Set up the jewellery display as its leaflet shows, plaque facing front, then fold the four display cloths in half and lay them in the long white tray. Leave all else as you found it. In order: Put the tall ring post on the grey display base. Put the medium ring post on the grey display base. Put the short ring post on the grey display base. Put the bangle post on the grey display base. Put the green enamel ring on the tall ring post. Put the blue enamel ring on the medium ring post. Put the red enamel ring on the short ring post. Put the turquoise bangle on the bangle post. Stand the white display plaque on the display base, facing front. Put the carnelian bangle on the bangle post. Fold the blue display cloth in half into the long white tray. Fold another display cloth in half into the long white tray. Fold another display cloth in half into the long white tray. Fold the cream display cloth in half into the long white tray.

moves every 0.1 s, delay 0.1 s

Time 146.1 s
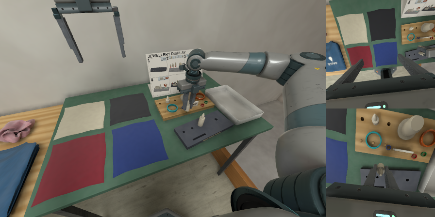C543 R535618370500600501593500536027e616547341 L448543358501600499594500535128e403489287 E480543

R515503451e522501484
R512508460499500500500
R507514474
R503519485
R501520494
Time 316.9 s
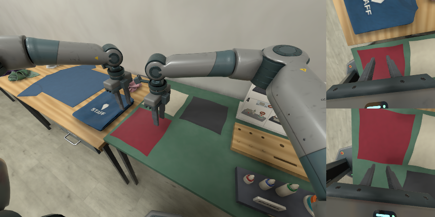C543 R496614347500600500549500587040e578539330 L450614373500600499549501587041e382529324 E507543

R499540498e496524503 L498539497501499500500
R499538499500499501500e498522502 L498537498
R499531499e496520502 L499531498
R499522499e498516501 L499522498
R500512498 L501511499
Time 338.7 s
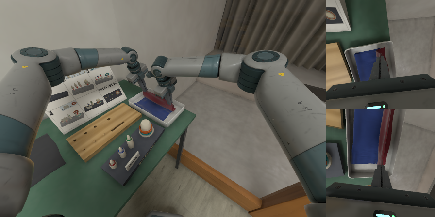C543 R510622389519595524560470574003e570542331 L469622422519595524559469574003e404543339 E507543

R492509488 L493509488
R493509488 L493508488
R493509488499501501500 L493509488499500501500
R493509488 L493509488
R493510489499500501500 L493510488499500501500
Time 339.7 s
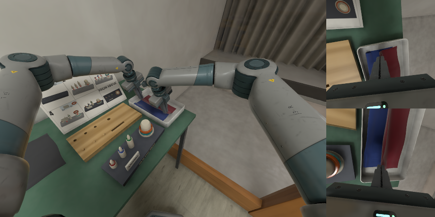C543 R504631381517596521561473575003e568548332 L463631413517596521560473575003e397545336 E507543

R494509490499500501500 L494508490
R495508491 L495507491
R496507492 L496507492
R496507493 L496507492
R496506493 L496506493
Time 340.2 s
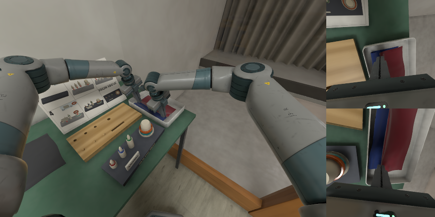C543 R501635377516597520561474575003e567550332 L460635410516596521561474575003e394546335 E507543

R497506493e496501500 L496505494
R498503495e497501500 L498503496
hold
hold
L501499498
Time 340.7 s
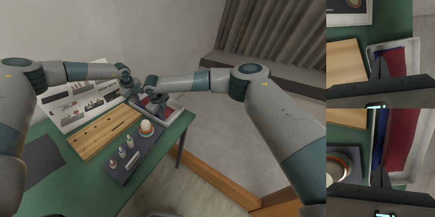C543 R500638375516597520561474575003e566551333 L459637408516596521561474575003e392548334 E507543

hold
R501499499500500500518 L501499498500500500518
hold
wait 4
R501495498 L500494499
R500490498 L500489498
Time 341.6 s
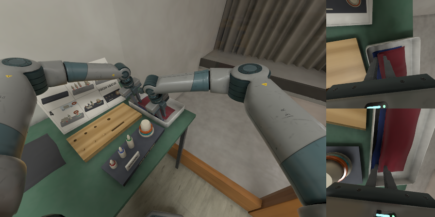C543 R500638375516597520561474575021e566551333 L459638408516596521561474575021e392548334 E507543

R500483498 L500483498
R500480497 L500480497e502488500
R500478497 L500477498e502488500
R500477498 L500476498
R502470501 L501470498
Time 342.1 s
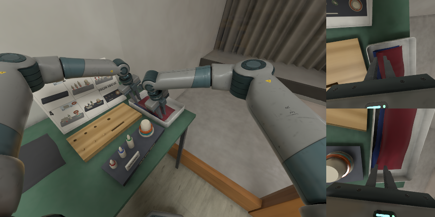C543 R499630375516597520561474575021e567546332 L459630408516596521561474575021e391542333 E507543

R504465503500499500503 L501465498499499500503
R506466507498495501500 L502465496498494501500
R509471510496489502504 L502471493496489502503
R511478513494485502500e510492498 L502477490494485503500
R512480515494483503503 L501481489493484503503
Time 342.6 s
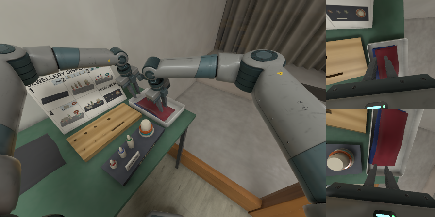C543 R501618378514597518555477580027e571540332 L459618406514597519555477580027e393536333 E507543

R512481516494483503500 L501481489493483503500
R512480516493483503503 L501481488493483503504
R512480516493483503500 L501480487493483503500
R512481516494483502503 L501480487493483503503
R512481515494483503500 L501481487493483502500
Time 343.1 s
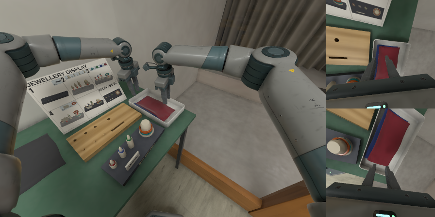C543 R506610384506599511536487593033e573539331 L459610402506599512536487592034e396531333 E507543

R512481515494484502503 L502480487494483502503e514486503
R512482514494485503500 L501481488494484502500
R511484512495486502500 L502483488494486503500
R509487509496489502500 L502487491495489502500
R506491506498492501500 L502491493497493502500
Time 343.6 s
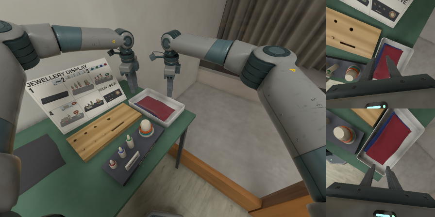C543 R510603391501600502513497599039e572538331 L459603397501600503512497599040e400525333 E507543

R503495503
R502497500500498500500
R501498499 L500498498500499500500
hold
hold
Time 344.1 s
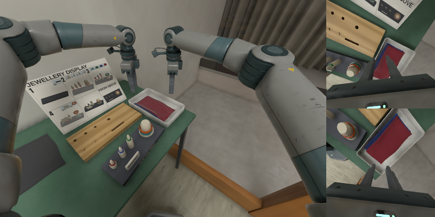C543 R512601393500600500506500600039e571538331 L459601396500600500506500600040e401523333 E507543

L501499499
B500500505
B500500514
B500500525
B500500535
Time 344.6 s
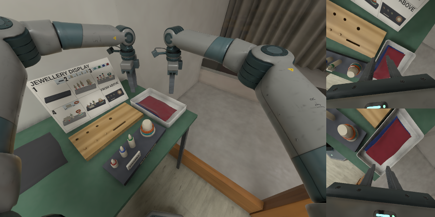C543 R511601393500600500506500600039e571538330 L459601396500600500505500600040e402523334 E507543

B499500545
B499500554
B499500562
B500500569
B499500574
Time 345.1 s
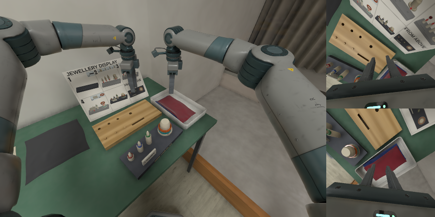C543 R512601393500600500506500600039e570538331 L459601396500600500505500600040e401523333 E507543

B499500579
B499500583
B499500585
B499500585
B499500584
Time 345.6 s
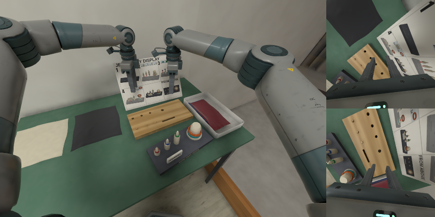C543 R512601393500600500506500600039e571538331 L459601396500600500505500600040e401523333 E507543

B500500583
B499500579
B499500574
B499500568
B500500561
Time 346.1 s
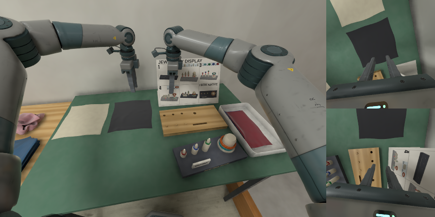C543 R512601393500600500506500600039e574538329 L459601396500600500505500600040e404523336 E507543

B500500553
B499500543
B499500534
B500500524
B500500513
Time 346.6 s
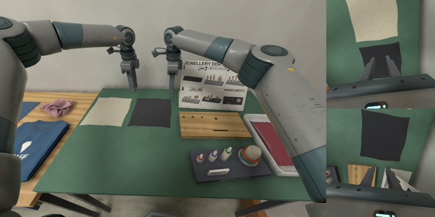C543 R512601393500600500506500600039e572538330 L460601396500600500505500600040e403523334 E507543

hold
hold
hold
hold
hold
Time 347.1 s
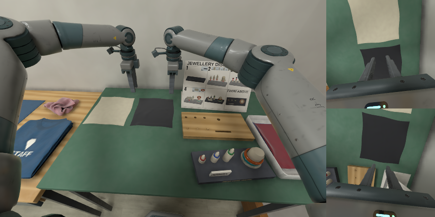C543 R512601393500600500506500600039e571538331 L459601396500600500505500600040e401523333 E507543

R501504498 L501504498
R502511498 L501511498
R503523498 L502523498
R502532498 L501532498
R501540497 L501540497
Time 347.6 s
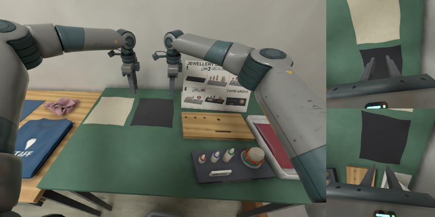C543 R512606393500600500506500600039e571540331 L460606396500600500505500600040e401525334 E507543

R501543497 L501542498
R501543497e499524502 L501543497
R502542497 L502542497
R502542497 L502542497500501500500e505522506
R502541498 L501541497
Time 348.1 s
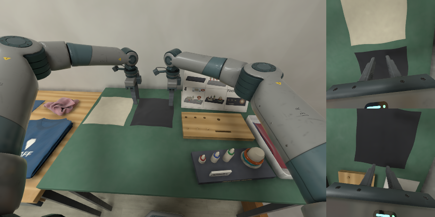C543 R512624392500600500506500600039e573550332 L460624395500600500505500600040e401534336 E507543

R502536498 L501535498
R501529498 L501529498
R501521498 L501521498
R500516498 L501516498
R501511498 L501511498
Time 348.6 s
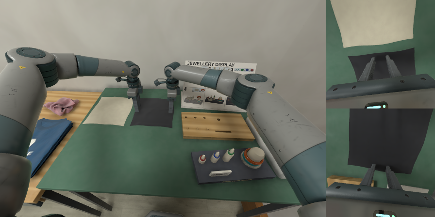C543 R513639392500600500506500600039e573560332 L460639395500600500506500600040e402543338 E507543

R501508499 L501509499
R501506499 L501506499
R501504499 L501503499
R500503498 L500502499
R501502498 L500501499
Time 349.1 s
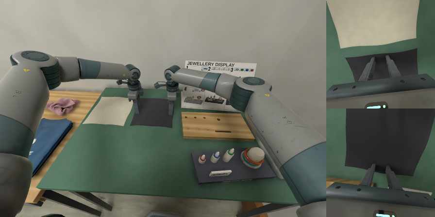C543 R513642392500600500506500600039e572562332 L460642395500600500506500600040e403544338 E507543

L500501499
hold
hold
R501502498500501500493 L500501499500500500493
hold
hold
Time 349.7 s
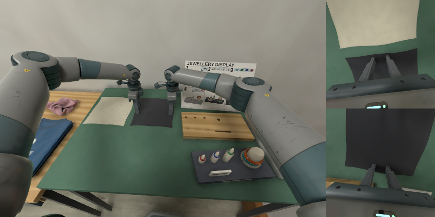C543 R513642392500600500506500600032e572562332 L460642395500600500506500600033e403545339 E507543

hold
R500502499500500500494 L500501499500500500493
hold
hold
hold
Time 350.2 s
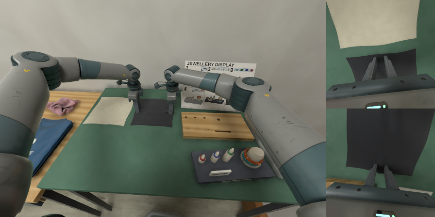C543 R512642393500600500506500600027e572562332 L460642395500600500506500600026e403545339 E507543

R501502499500500500493 L500501499500500500494
hold
hold
hold
R501502499500500500493 L500501499500500500493
hold
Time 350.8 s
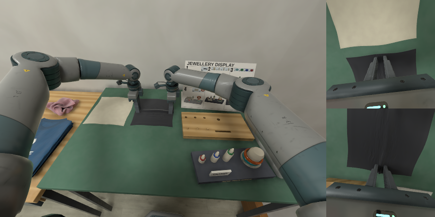C543 R512642393500600500506500600014e572562332 L460642395500600500506500600014e403545339 E507543

hold
hold
R501502499500500501495 L500501499500500500495
hold
hold
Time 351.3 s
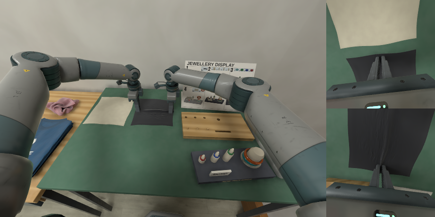C543 R512642393500600500506500600008e572562332 L460642395500600500506500600009e402545339 E507543

R501502499500500500500
R501502499500500500497 L501501499500500501497
hold
R501502499500500500497
hold
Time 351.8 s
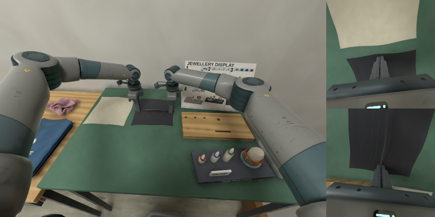C543 R513642393500600500506500600002e572562332 L460642395500600500506500600001e403545339 E507543

hold
R501502499500500500504
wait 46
L501498499
L501495499500500499507
L501492499
L501491499500499500515
L501493499
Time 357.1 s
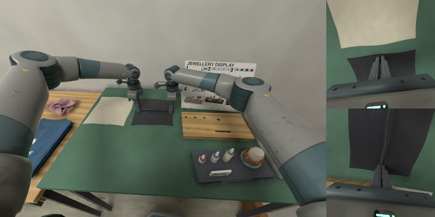C543 R513642392500600500506500600003e572562332 L460641395500600500506500600020e402544339 E507543

L502495499500500500514
L502496499
L501496498500500500506
L501499498
L501502498
